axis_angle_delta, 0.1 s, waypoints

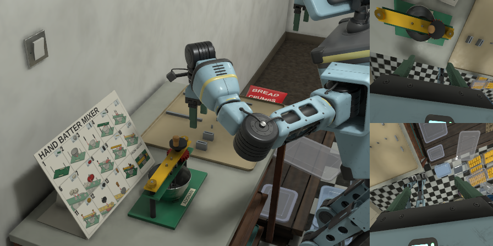R 383 -347 346, 0 0 -100, 0 -100 0, 110. L 428 415 281, -1 0 -100, 16 -99 0, 80. Base. Camera -191 1535 1067, 43 -73 -53, -86 -52 1

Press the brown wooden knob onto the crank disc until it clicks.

done
